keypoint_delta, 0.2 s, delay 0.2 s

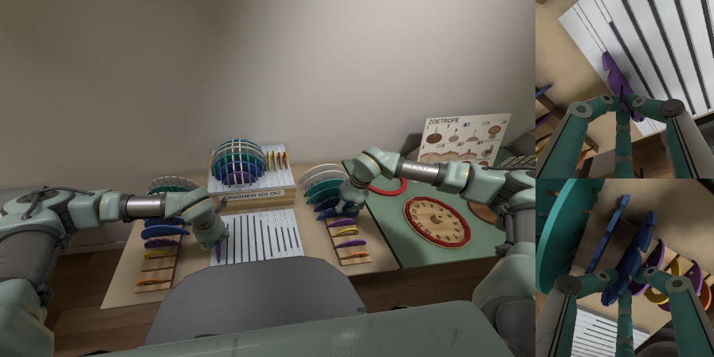R 291 589 366, 0 100 0, 11 0 -99, 21, tips 0 -18 146, 16 9 146, -16 9 146. L -182 612 247, -2 100 3, 99 2 11, 0, tips 0 9 145, 5 -6 144, -5 -5 144. Base. Camera 684, 0 75 66, 100 0 0

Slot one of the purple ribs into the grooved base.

R500500500501500487498500514t500506500i493496500m507496500 L500501500507499502493499500t500505500i504498500m496498500 B500500500
